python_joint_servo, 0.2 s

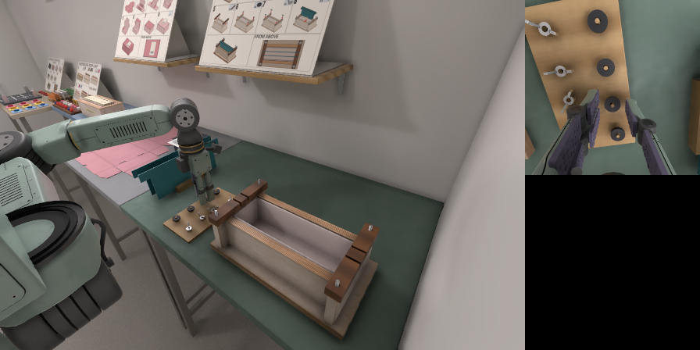R joints -88 101 79 121 75 94 -25, 587 178 40, 0 0 -100, 16 99 0, 33. Torso joints 618. Base. Camera 252 -349 478, 64 55 -54, 62 -78 -5
arm.servo_j([-1.537, 1.765, 1.375, 2.105, 1.302, 1.641, -0.432])
arm.gripper.move(0.033)
torso.move(0.618)
base.move(0.000, 0.000, 0.000)

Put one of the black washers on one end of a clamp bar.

arm.servo_j([-1.539, 1.757, 1.389, 2.111, 1.316, 1.631, -0.434])
